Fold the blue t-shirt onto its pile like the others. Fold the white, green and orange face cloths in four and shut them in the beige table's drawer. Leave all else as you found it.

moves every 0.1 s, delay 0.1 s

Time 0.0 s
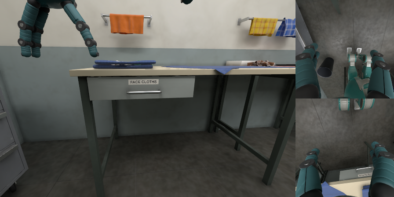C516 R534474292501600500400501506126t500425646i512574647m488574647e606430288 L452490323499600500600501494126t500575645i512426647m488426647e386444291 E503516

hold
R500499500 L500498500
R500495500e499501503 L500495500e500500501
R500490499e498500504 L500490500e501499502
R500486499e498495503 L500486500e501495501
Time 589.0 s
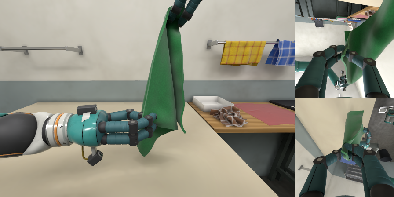C517 R517475320461589523499524403000t500494643i512506644m488506645e599427263 L502528306598500520480500598000t500506643i512493644m488494645e386506253 E500517

R511497496 L501494497500501505500
R518495493499500499500 L502490494500500508500
R522495491 L503489492499501510500
R524495490499500499500 L504487492499501511500
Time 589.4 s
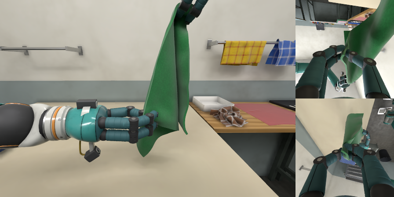C517 R521474319462590522499524403000t500494643i512506644m488506645e602427260 L502526304598507519481498598000t500506643i512493644m488494645e385499255 E500517

R524497490 L504488492499501512500
R523498491498500499500 L504488492500501512500
R523498490 L504488493500501511500
R523499490498500499500 L504489493499501511500
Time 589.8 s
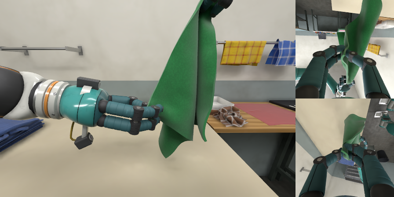C517 R532473314463591521500522403000t500494643i512506644m488506645e610428254 L504520301595524518482496598000t500506643i512493644m488494645e384482261 E500517

R523501490 L505489492499501511500i500517492
R523503490499500499500 L505489493500501512500
R523504489498500499500 L505489493500501512500
R522505489498500499500 L506489493500502511500
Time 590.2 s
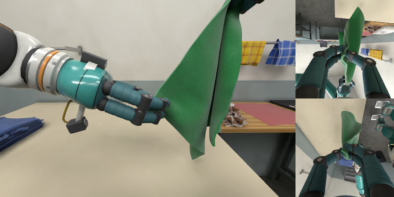C517 R542473310464591519500520402000t500494643i512506644m488506645e617430248 L506516298590539517484494599000t500505643i512493644m488494645e389462266 E500517

R522506490 L507490493499502511500m500518491
R521506489499500499500 L507492493499501512500
R521507489498500499500 L507493494500501512500
R521509489498500499500 L507493494500501512500
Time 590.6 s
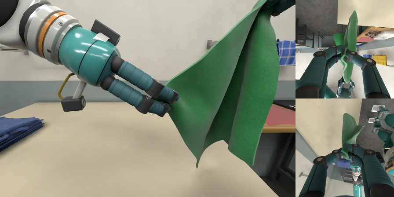C517 R552475305465592517500518402000t500494643i512506644m488506645e623433241 L509512294583554514488492599000t500505643i512494644m488494645e400440267 E500517

R520510489498500499500 L507494494500501512500
R519512489 L508495493500501511500
R519515489499500499500 L509495494499500511500
R519516489499500498500 L509496494499500511500
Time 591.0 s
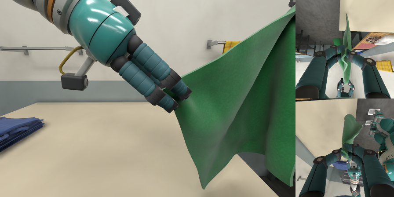C517 R561480300466593515500516401000t500494643i512506644m488506645e628436235 L512510292573567513491491599000t500505643i512494644m488494645e415421265 E500517

R518516489499500498500 L510497494500501511500i500517492
R518517489498501499500 L510498494500501511500
R517517489 L510498494500501511500
R516518489499500499500 L510499495500501511500t500478487
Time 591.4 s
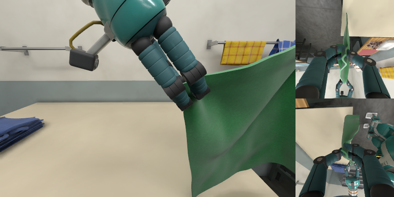C517 R569487295468594513500514401000t500494643i512506644m488506645e632439228 L515509289561579512493490599000t500505643i512494644m488494645e435407259 E500517

R515518489499500499500 L511499495500501511500
R515519490498500499500 L511500495499501510500
R515520490 L511500494499501510500
R514520490499500499500 L512501495500500510500t500478486i500517491
